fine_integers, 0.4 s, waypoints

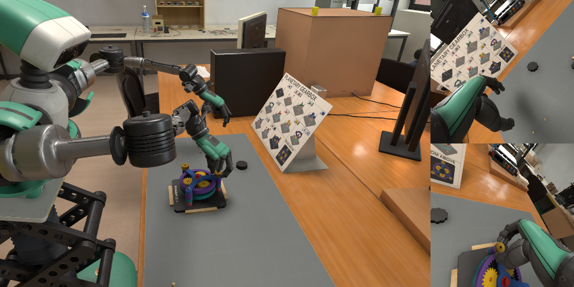R 558 2 826, 1 0 -100, 80 -60 0, 21, tips 13 28 124, 24 64 125, 5 64 124, -10 43 56, -22 42 51. L 596 297 861, 0 0 -100, -96 28 0, 67, tips 15 -6 124, 24 -88 125, 6 -87 125, -10 -40 66, -21 -39 60. Base. Camera 401 -784 1377, 16 86 -49, 98 -17 2
55824,184,82559,28076,14065,116,2139,1332,2781,12413,2381,6407,12467,517,6432,12426,-970,4325,5565,-2179,4170,5084,59601,29701,86081,-18850,25118,-53,6663,1496,-591,12430,2380,-8763,12531,598,-8744,12515,-958,-4006,6593,-2133,-3937,5954,0,0,0

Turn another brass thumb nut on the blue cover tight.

55698,104,82534,19018,25059,-8,1861,1232,2981,12313,2373,6273,12470,517,6337,12427,-980,4350,5547,-2129,4129,5135,59610,29677,86101,-18848,25112,-48,6636,1483,-576,12434,2383,-8743,12532,603,-8750,12511,-958,-4006,6600,-2118,-3947,5956,-14,5,1
